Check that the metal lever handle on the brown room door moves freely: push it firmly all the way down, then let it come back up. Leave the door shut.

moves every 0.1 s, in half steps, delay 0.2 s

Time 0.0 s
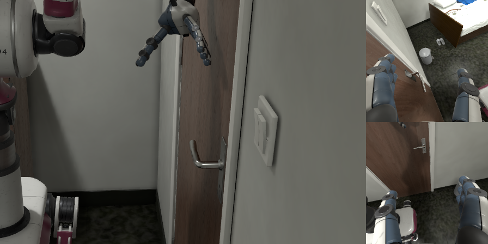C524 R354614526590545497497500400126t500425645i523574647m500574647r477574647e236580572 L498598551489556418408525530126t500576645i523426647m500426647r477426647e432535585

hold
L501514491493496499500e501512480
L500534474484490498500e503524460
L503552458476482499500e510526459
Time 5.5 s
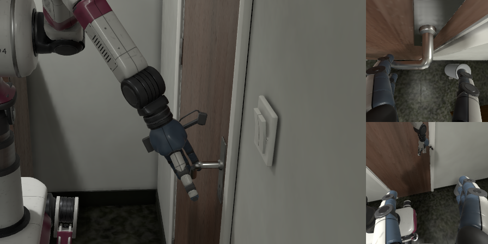C524 R354614526590544497497500400126t500425645i523574647m500574647r477574647e236579572 L511660523547588488505483402126t500576645i523425646m500417642r477426647e436555562

L504500499m500523509
L502490506m500525509
L502480510m500525509
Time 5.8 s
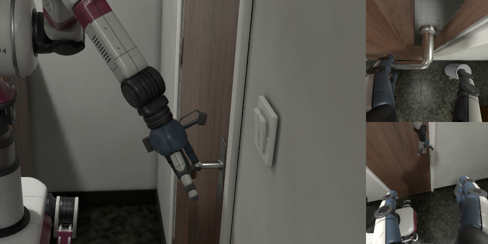C524 R354614526590544497497500400126t500425645i523574647m500574647r477574647e236579572 L510660523546588488505483402126t500576645i523426647m500419643r477426647e435554562

L503468514m500523507
L502460514i500499500m500519506
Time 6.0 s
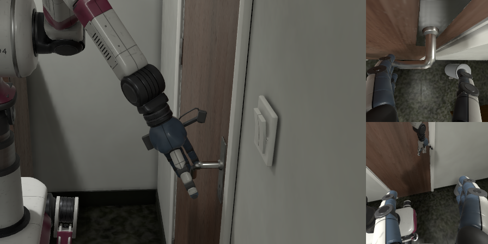C524 R354614526590544497497500400126t500425645i523574647m500574647r477574647e236579572 L510658525546588487505483402126t500576645i523427647m500426647r477426647e435552564

L501458513m500515504
L501458508m500512503e497470531
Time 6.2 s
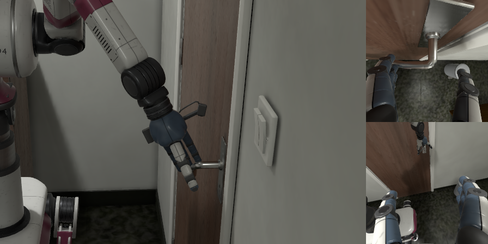C524 R354614526590544497497500400126t500425645i523574647m500574647r477574647e236579572 L510654527546588486505482402126t500576645i523426647m500432649r477426647e435549567

L500458504m500508502
L501456502m500504501
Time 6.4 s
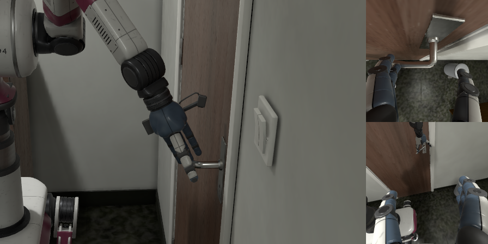C524 R354614526590544497497500400126t500425645i523574647m500574647r477574647e236579572 L510650528546587486504482402122t500576645i523426647m500436650r477426647e434546570

L501456497m500501500
L497450497m500499500
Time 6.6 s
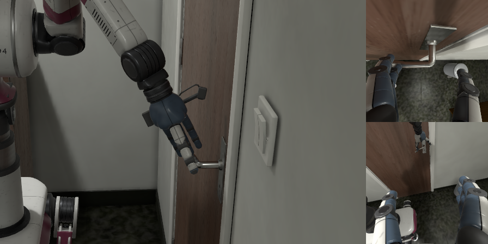C524 R354614526590544497497500400126t500425645i523574647m500574647r477574647e236579572 L510645528546587485504482402121t500576645i523426647m500437650r477426647e433544572

L487444501m500497499
L474436504m500492498
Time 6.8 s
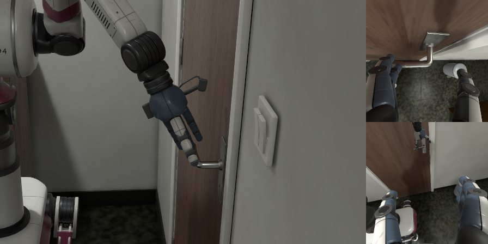C524 R354614526590544497497500400126t500425645i523574647m500574647r477574647e236579572 L510640528546587485504481402121t500576645i523426647m500437650r477426647e431542575

L459430506m500491497
L444434505m500492497e444476542
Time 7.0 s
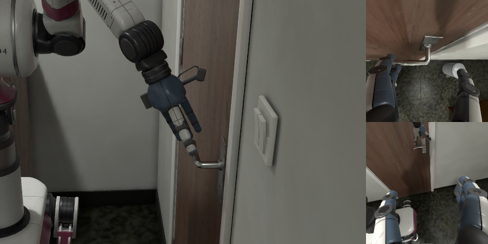C524 R354614526590545497497500400126t500425645i523574647m500574647r477574647e236579572 L507634528547587485504481402124t500576645i523426647m500434650r477426647e427539578

L428442503e433480542
L427458501
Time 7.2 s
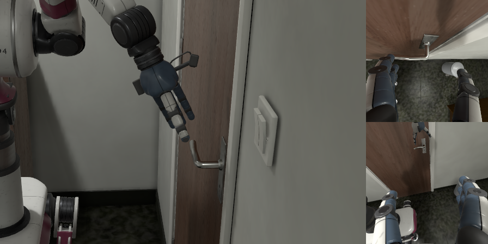C524 R354614526590545497497500400126t500425645i523574647m500574647r477574647e236580572 L501626529547587485504481402126t500576645i523426647m500428648r477426647e421536583

L440474501
L463488500
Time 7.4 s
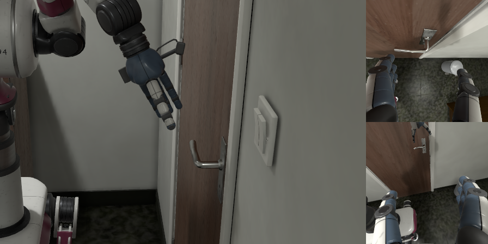C524 R354614526589545497497500400126t500425645i523574647m500574647r477574647e236580572 L495622529547587485503481402126t500575645i523426647m500427647r477426647e417535585

L485496500
hold
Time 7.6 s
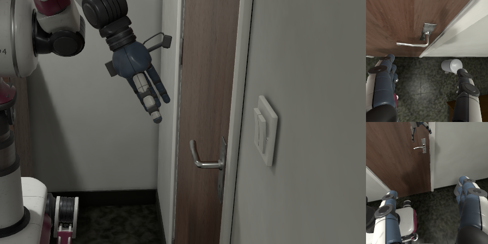C524 R354614526590544497497500400126t500425645i523574647m500574647r477574647e236580572 L489620529547587485504481402126t500576645i523426647m500426647r477426647e410535588

hold
hold
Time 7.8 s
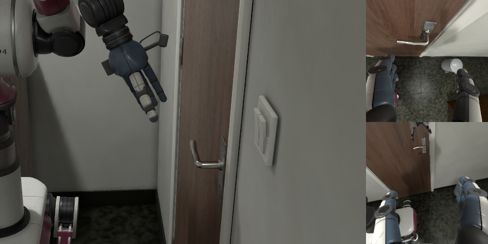C524 R354614526589545497497500400126t500425645i523574647m500574647r477574647e236580572 L488620529547587485504481402126t500576645i523426647m500426647r477426647e409535588

hold
hold
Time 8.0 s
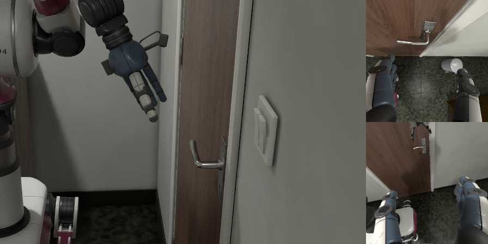C524 R354614526590545497497500400126t500425645i523574647m500574647r477574647e236580572 L488620529547587485504481402126t500576645i523426647m500426647r477426647e409535588

hold
hold
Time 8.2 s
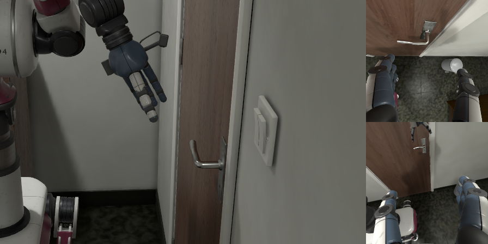C524 R354614526590545497497500400126t500425645i523574647m500574647r477574647e236580572 L488620529546587485504481402126t500576645i523426647m500426647r477426647e410535588

hold
hold
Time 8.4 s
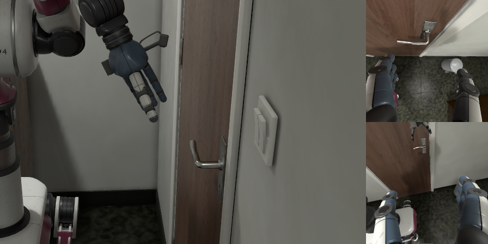C524 R354614526590545497497500400126t500425645i523574647m500574647r477574647e236580572 L488620529546587485504481402126t500576645i523426647m500426647r477426647e410535588

hold
hold
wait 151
done
